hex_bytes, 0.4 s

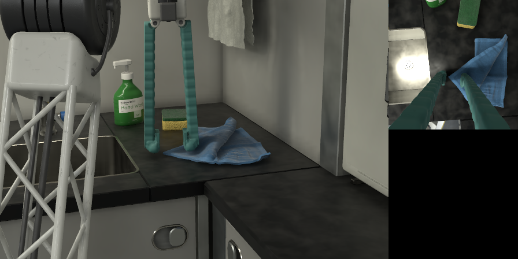R -56 408 1345, 1 100 0, 99 -1 10, 51. Camera 1527, 0 28 96, 100 2 0

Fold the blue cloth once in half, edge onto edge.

8067FB867800800800BA9
